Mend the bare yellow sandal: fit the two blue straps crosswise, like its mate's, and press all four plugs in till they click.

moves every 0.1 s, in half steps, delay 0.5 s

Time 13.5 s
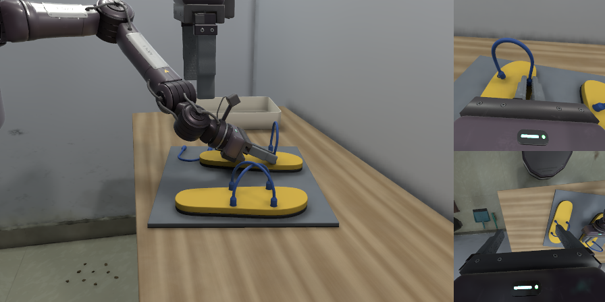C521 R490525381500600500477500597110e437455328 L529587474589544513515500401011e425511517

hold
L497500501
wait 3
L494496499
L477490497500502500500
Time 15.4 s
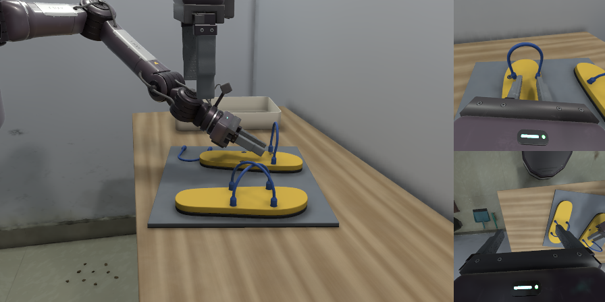C521 R490525382500600500477500597110e437455328 L523584482586547480477500403030e407511532

L499498513499520497500
L498498505500510500500
L497498501500504500500
hold
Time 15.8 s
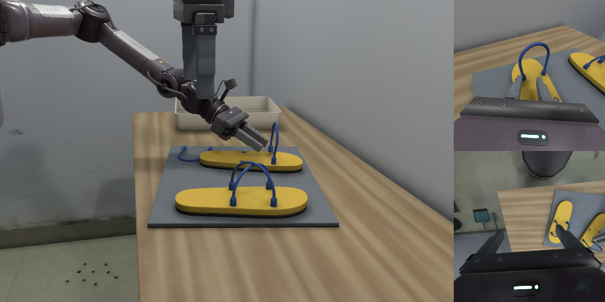C521 R490525382500600500477500597110e437455328 L523584488578546456451500413030e405512533

L499498497
hold
hold
hold
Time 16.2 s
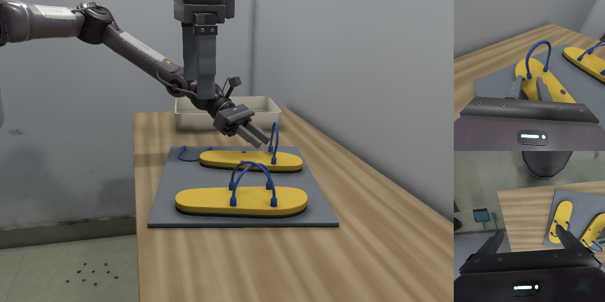C521 R490525382500600500477500597110e437455328 L524584491572544446440500420030e406513532

L508500492
L519502486
L522502484
L519502482498498499470
L509500489
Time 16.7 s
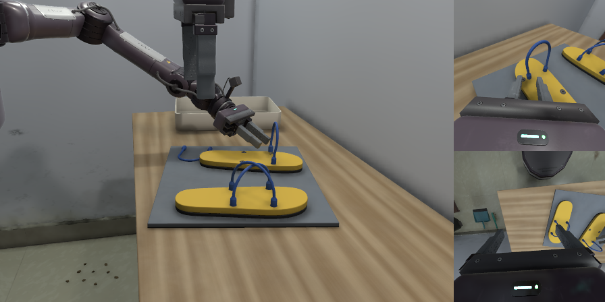C521 R490525382500600500477500597110e437455328 L524584491572544446440500420030e406513532

L502498496
hold
hold
hold
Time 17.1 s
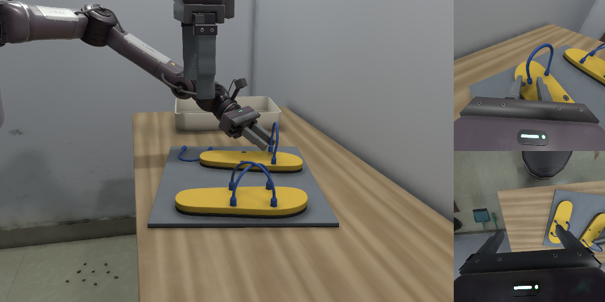C521 R490525382500600500477500597110e437455328 L529585488572544446440499420030e411515529

hold
hold
hold
L494490499505494504500
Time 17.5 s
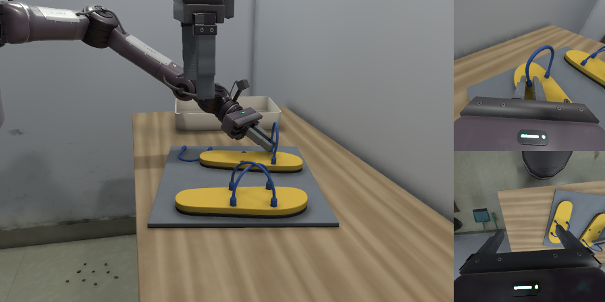C521 R490525382500600500477500597110e437455328 L529584488572543446440499420011e411515529

L486484503509488508500
L475486502514482513500
L468494503515478515500
L463498506517476516500
L463500506517476516500
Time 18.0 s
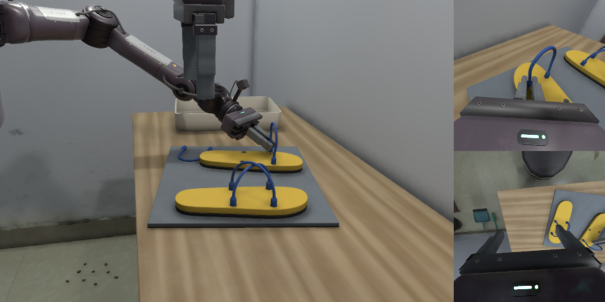C521 R490525382500600500477500597110e437455328 L528584488573545448442500419010e410514529

L463502506517476516500e492486503
L465502504516476514500e497494501
L470500504513480510500
L478500501509486508500
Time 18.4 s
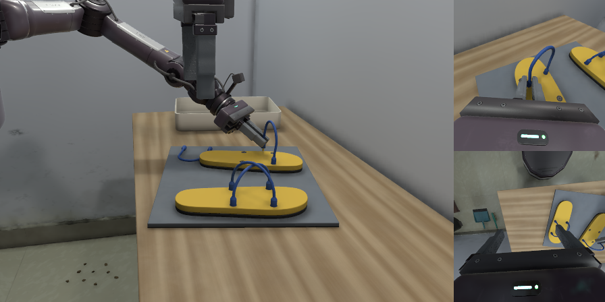C521 R490525382500600500477500597110e437455328 L521583489574559468457505410011e406507532

L488500501507492505500
hold
hold
hold
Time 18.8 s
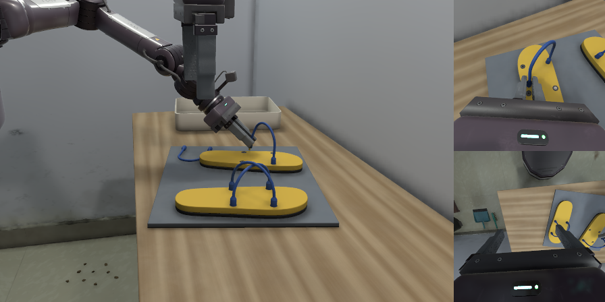C521 R490525382500600500477500597110e437455328 L515583491572568485471511405011e403504533

hold
hold
hold
L496500498
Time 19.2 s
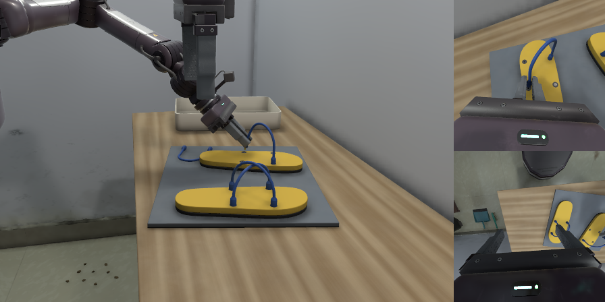C521 R490525382500600500477500597110e437455328 L514583491571570490474513404011e404503533

L496504498498500499500
L496510500497500497500
L497512503494500493500
L497510501485500485500
L493508501477500479500
L492518503479502482500
L493528501485502489500
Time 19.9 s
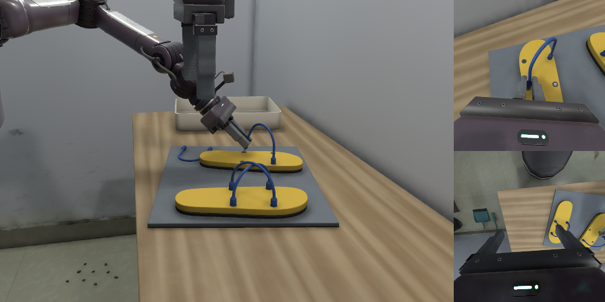C521 R490525382500600500477500597110e437455328 L513585491571569489474512404011e404504533

L493538501
L494548499500500504500
L494538499
hold
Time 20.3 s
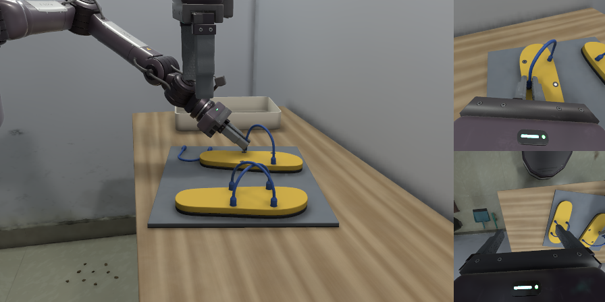C521 R490525382500600500477500597110e437455328 L513585492580556480475502403011e397510536

hold
L495520498
L496508498
L499500497
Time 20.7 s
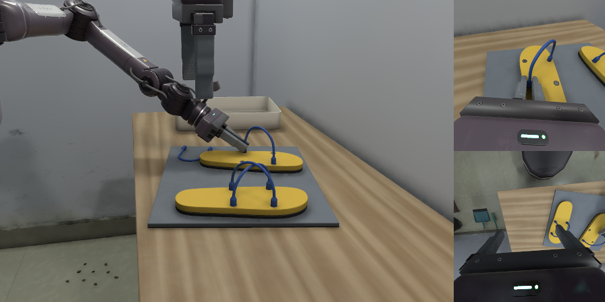C521 R490525381500600500477500597110e438455328 L513587492583551478475500403011e397512536

L499494497
L499492497500500500500
hold
hold
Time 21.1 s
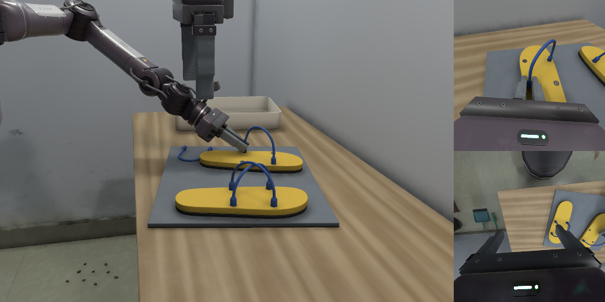C521 R490526382500600500477500597110e437455328 L513587492582553479475500403011e397512537

hold
hold
L498500499
L498502499500500500520
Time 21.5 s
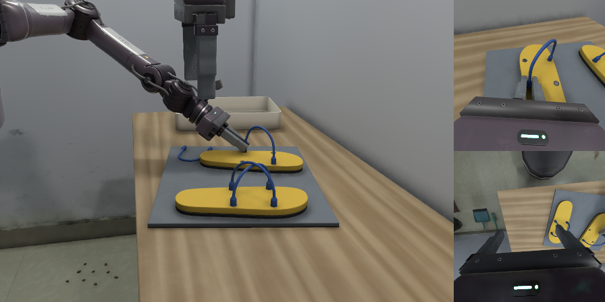C521 R490525382500600500477500597110e437455328 L513587492581554479475500403011e396511537

hold
hold
hold
hold
hold
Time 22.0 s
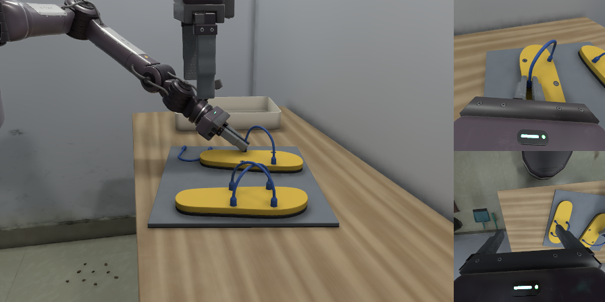C521 R490525382500600500477500597110e437455328 L513587492581554479475500403011e397511537

L494496499
L479478504502500501500
L463460510506502501500
L456458511517506505500
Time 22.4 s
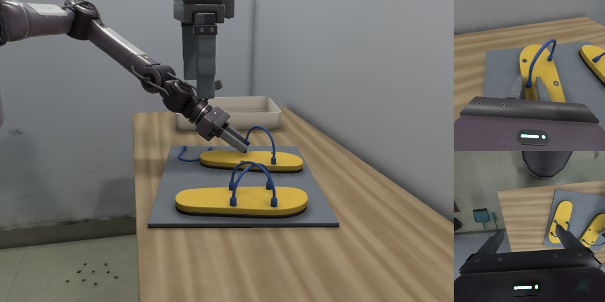C521 R490525382500600500477500597110e437455328 L513587492581554479475500403031e397511537

L456466511528510510500e473466506
L465474511532512512500
L470482509534512513500
L473486508533514514500
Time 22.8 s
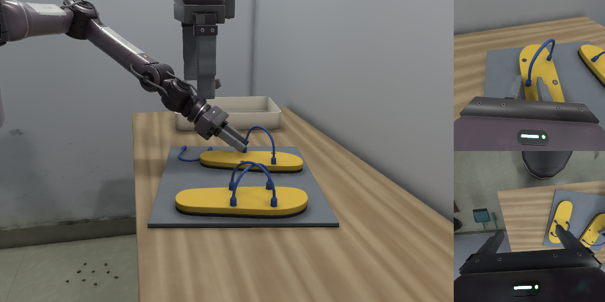C521 R490525382500600500477500597110e437455328 L510584493581555479475501403031e391509538

L473486508533514514500
L471486507531514514500
L473486508530516515500
L477488507530518517500
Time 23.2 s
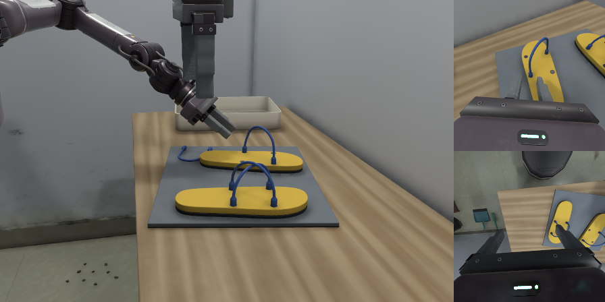C521 R490525382500600500477500597110e437455328 L501577495576564485467518407031e386503539

L480490506530518517500
L482492507530516517500
L482494507527518518500
L483496508526518520500
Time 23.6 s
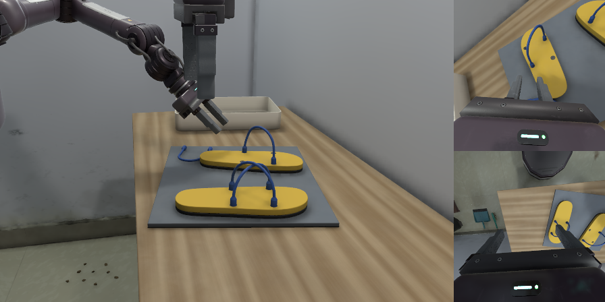C521 R490525382500600500477500597110e437455328 L495574497567574495454536419031e387499539

L485500509526518520500
L488500508524520519500e536488483
L490502507523520521500
L493506506523520521500
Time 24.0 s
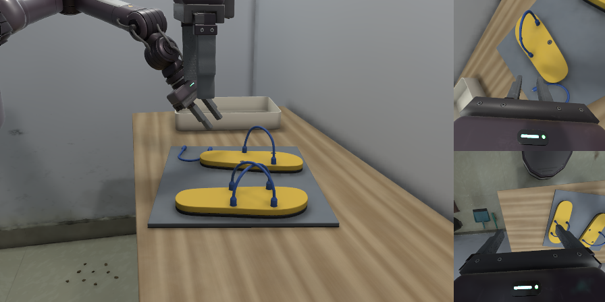C521 R490525382500600500477500597110e437455328 L491573500555583504436545437031e392493536

L495506507522522520500
L497508507521522522500
L499508508520520524500
L498512505517522525500
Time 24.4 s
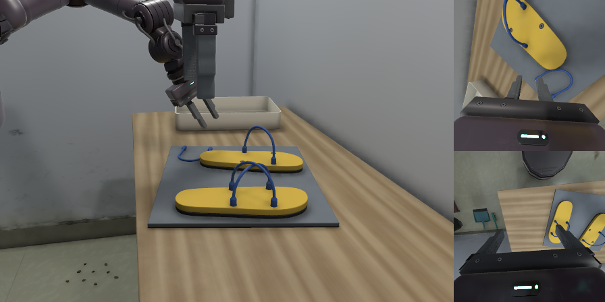C521 R490525382500600500477500597110e437455328 L488573502543589514421544457031e400489532

L498514505517522525500
L497516507517522525500
L498520505516522524500e546492455
L498532505513522525500e550498450
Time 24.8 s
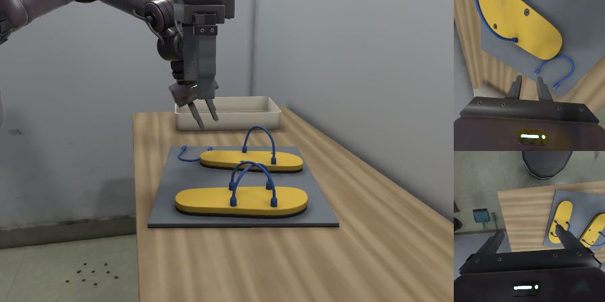C521 R490525382500600500477500597110e437455328 L488575503532592521410537475031e409486526

L498540504513520525500
L497540501510516522500
L498534499506512516500
L497520501503506508500
